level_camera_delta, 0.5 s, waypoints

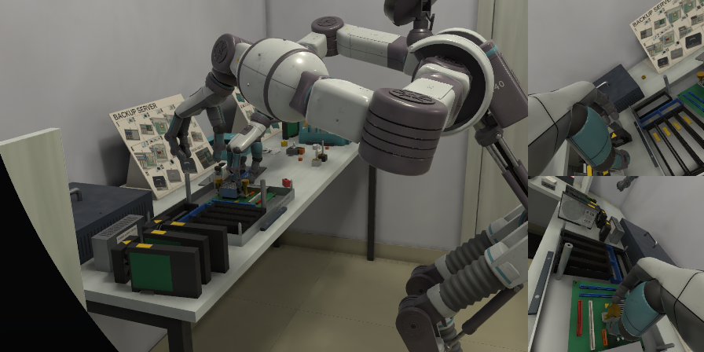R -75 471 1531, -5 100 -3, -80 -6 -60, 15, tips 19 32 154, 26 81 156, 9 55 88. L -160 310 1227, -1 100 0, 92 1 -39, 63, tips 22 -17 153, 30 -99 154, 6 -100 154. Base. Camera 1325, -1 29 96, 100 4 0

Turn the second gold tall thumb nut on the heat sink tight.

R500500500500500500485t490516499i510485498m500500499 L500500500t500500500i500501500m500500500 B500500500
